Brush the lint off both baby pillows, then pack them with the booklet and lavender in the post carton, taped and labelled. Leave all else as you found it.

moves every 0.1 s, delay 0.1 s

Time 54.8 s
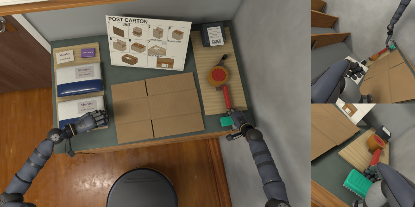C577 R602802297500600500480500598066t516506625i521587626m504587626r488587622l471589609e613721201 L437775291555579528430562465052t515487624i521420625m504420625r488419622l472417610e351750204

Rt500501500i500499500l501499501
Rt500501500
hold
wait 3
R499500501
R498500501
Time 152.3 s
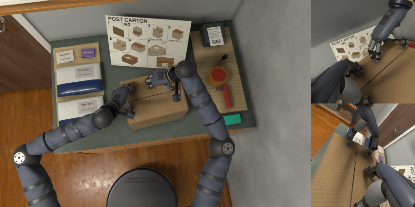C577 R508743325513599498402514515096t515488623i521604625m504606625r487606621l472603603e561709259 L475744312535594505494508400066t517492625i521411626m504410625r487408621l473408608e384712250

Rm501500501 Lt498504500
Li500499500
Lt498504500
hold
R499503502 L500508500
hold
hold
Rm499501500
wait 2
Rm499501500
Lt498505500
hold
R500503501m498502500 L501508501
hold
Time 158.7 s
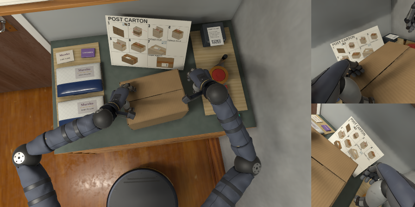C577 R541733326500600500469500595044t515518625i521576625m504576625r487577621l473579609e587722244 L475744312535594506494508401070t517495624i521409626m504409625r488408621l473407608e384711250

Re484522509
Re482522509
R500501502e480521509
Re478520509
Re476519509
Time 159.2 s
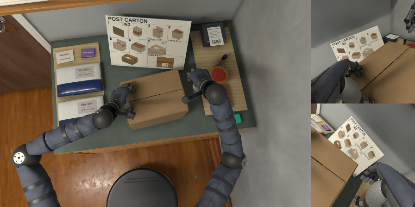C577 R541733326500600500469500595044t515518625i521576625m504576625r487577621l473579609e578734248 L475744312535594506494509401070t517495624i521409626m504409625r488408621l473407608e384711250

Re474518509
R500501501e478514507
Re489507503
hold
hold
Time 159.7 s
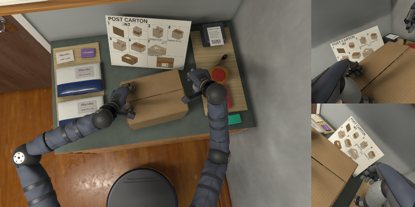C577 R541733326500600500469500595044t515518625i521576625m504576625r487577621l473579609e568742252 L475744312535593506494509401070t517495624i521409626m504409625r488408621l473407608e384712250

hold
R501501501 B500500501
R502501500 L502508500 B500500503
R503501500500501500500 L504508499499501501500 B500500505
R503500499 L504508499 B501500507
R504500498 L504508499499502500500 B501500510
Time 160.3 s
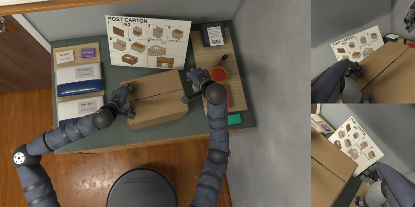C577 R540733326500600500469500595044t515518625i521576625m504576625r487577621l473579609e568742252 L475744312534594506494508401069t518494624i521409626m504409625r489408622l473407608e384711249

R506501498500501500500 L505508500 B501500512
R508501497499502500500 L506508500499501500500 B501500513
R512500495499502500500 L509508500499502500500 B501500514
R515501494500502500500 L512509500499502500500 B501500516
R516501494500503500500 L514509499499502501500 B502500518
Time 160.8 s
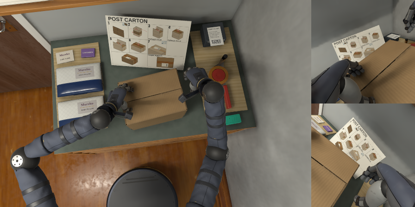C577 R538733327500600500467500594044t515518625i521576625m504576625r487577621l473579609e566742255 L472744312535593506495509400070t518494624i521409626m504409625r489408622l473407608e383712247

R517501493500503500500 L515509499499503501500 B502500519
R518501493500503500500 L516509500499504500500 B502500521
R521501492500504500500 L517509500499503500500 B502500522
R522500491499504500500 L520509500499503500500 B502500522
R524500491499504500500 L522509500499504500500 B502500522
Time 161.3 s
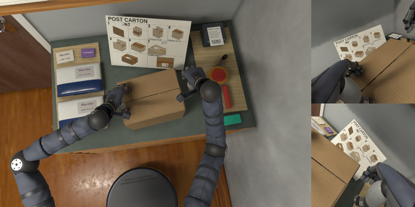C577 R535733328500600501466499594044t515518625i521576625m504576625r487577621l473579609e566745259 L470744312535593507497508400071t518495624i521409626m505409625r489407622l473407608e382712244

R525501490500504500500 L522509500499504501500e517500508 B502500523
R526501490500505500500 L522509500499504501500e516498507 B502500524
R526501490499505500500 L522509500499504500500 B502500524
R525501490499504500500 L523509499499504500500 B502500524
R526500490500504500500 L524509500499505500500 B502500523
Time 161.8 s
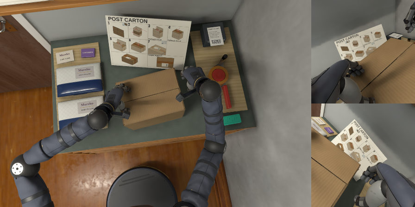C577 R535733328500600500466500594044t515518625i521576625m504576625r487577621l473579609e565747262 L470744312535593506498508400071t518495624i521409626m505409625r489407622l473407608e384711241

R527501490500505499500 L524509500499505501500 B502500523
R527501490499505499500 L524509500500504501500 B502500522
R525501490499504500500 L523509500500504500500 B502500522
R524500490500504500500 L522509500499504500500 B502500521
R524501491500504500500 L521509500499504500500 B501500520
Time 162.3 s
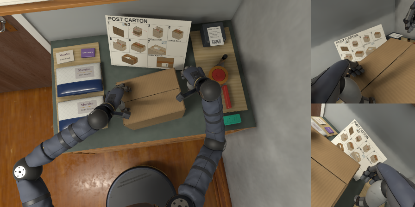C577 R535733328500600500465500594044t515518625i521576625m504576625r487577621l473579609e566748265 L470744312535594506497508400071t519495624i521409626m505409625r489407622l473407608e386712238

R523501492500504500500e510503490 L521509500500504500500 B501500518
R522501492499504500500 L520509500500504501500 B502500517
R521500492499504500500 L519509500499504501500 B502500515
R519501493500504499500 L517509500499503500500 B501500514
R517501494500503499500 L515508500500503500500 B501500512
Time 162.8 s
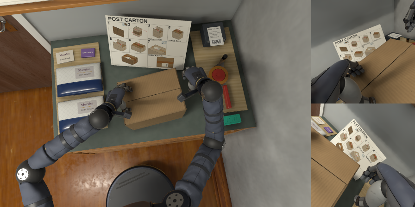C577 R536733328500600500467500594044t515518625i521576625m504576625r487577621l473579609e565750266 L471744312535594506496508400071t519495624i521409626m504409625r489407622l473407608e389712236

R515500494500502500500 L513508500 B501500510
R513500495499502500500 L512508500499502500500e510500504 B501500508
R511501496499502500500 L510508500499502500500 B500500506
R509501498500502500500 L507508500499502500500 B500500504
R507500498 L506508500499502501500
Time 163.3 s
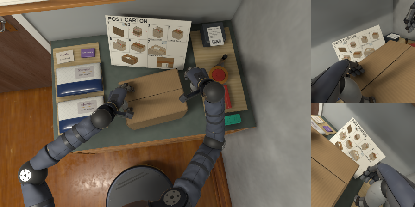C577 R539733327500600500468500595044t515518625i521576625m504576625r487577621l473579609e566750266 L473744312535593506495508400070t520494624i521409626m504409625r489406621l473407608e391711235

R505500498500501500500 L505507500
R504501499 L504507500499501500500
hold
R502500501
R501500501500501500500
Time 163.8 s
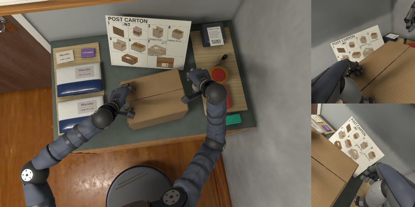C577 R540733326500600500469500595044t515518625i521576625m504576625r487577621l473579609e567751265 L475744312535594505494508400071t518495624i521409626m504409625r488406621l473407608e393711235

hold
R500501501
hold
R500501501
L500501501500500500500
hold
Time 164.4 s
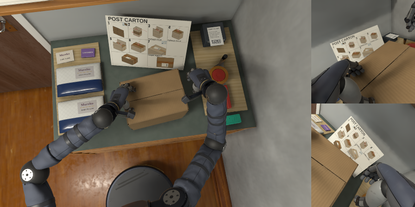C577 R541733326500600500470500595044t515518625i521576625m504576625r487577621l473579609e567751265 L475744312535594505494508400071t518495624i521409626m504409625r488406621l473407608e393711235

hold
hold
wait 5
R516514505500514501500e516502485 L504505500499503500500
R531527510500528501500e529503471 L506506500499505500500e504498501
R538531511501532501500e529501469 L509507500499506500500e504496501
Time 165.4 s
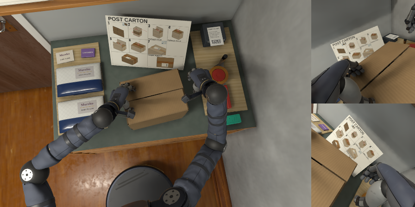C577 R543735327499600500478500597044t515517625i521576625m504576625r487577621l473579609e569751262 L475743312535594505493508401072t518496624i521409626m504409625r488407621l473407608e393711235

R538531511501532501500e516506477 L510508500499506500500e505498501
R537531511501533501500e504512486 L510509500499506500500e506502502
R536532512501533501500e498513491 L509509501499506500500e506505502
R536532512501533501500 Le503506501
R537533512500533501500
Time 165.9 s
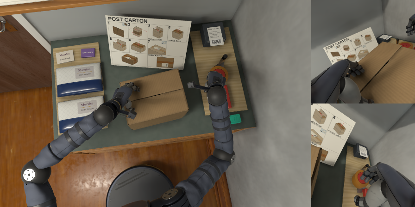C577 R563752333498600503538498592044t515517625i521576625m504576625r487577621l473579609e577755251 L478744312534594502483508402075t514499624i521409626m504409625r488407621l473407608e396709236

R537533512500533501500 L504508499499501499500
R536533512501533500500
R536533511501533500500
R536532511500533501500
R536532512500533501500
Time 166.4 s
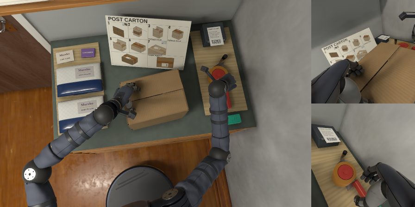C577 R583769339498600506585499553044t515517625i521576625m504576625r487577621l473579609e573759252 L479744312535594501482508402075t514499624i521409626m504409625r488406621l473407608e396710236

R534530512501531501500
R520519507500519500500
R506507503
hold
hold
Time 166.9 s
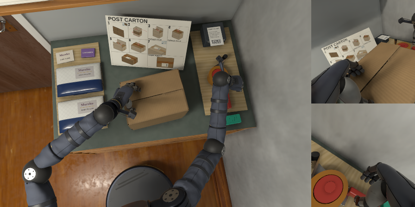C577 R597780343499600506599500514044t515517625i521576625m504576625r487577621l473579609e567758259 L479744312535594501482508402075t514499624i521409626m504409625r488406621l473407608e396710236

hold
hold
R501502502
hold
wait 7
Re490508504
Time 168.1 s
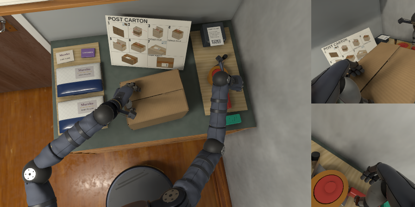C577 R597780343499600506599500514044t515517625i521576625m504576625r487577621l473579609e567758259 L479744312535594501482508402075t514499624i521409626m504409625r488406621l473407608e396710236

Re481513507
Re477513508
Re477510508
R500502501500501500500
hold
